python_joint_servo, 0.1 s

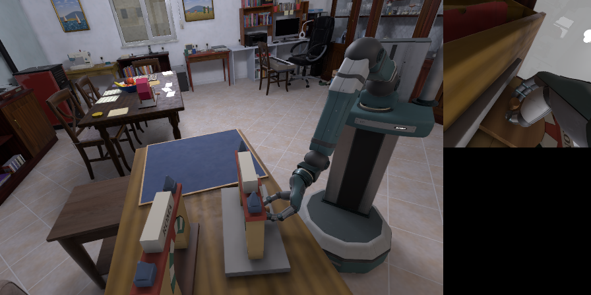R joints 13 55 98 -49 -79, 747 -192 61, 59 -74 -31, 78 62 0, 32, tips 15 24 124, 23 71 126, 6 71 125. Torso joints 636. Base. Camera 1178 2 589, -66 -53 -53, -58 81 -9
arm.servo_j([0.231, 0.963, 1.715, -0.856, -1.375])
arm.gripper.move(0.032)
arm.move_thumb(0.015, 0.024, 0.124)
arm.move_index(0.023, 0.071, 0.126)
arm.move_middle(0.006, 0.071, 0.125)
torso.move(0.636)
base.move(0.000, 0.000, 0.000)

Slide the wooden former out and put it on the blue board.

arm.servo_j([0.229, 0.944, 1.727, -0.850, -1.375])
arm.move_middle(0.007, 0.070, 0.125)
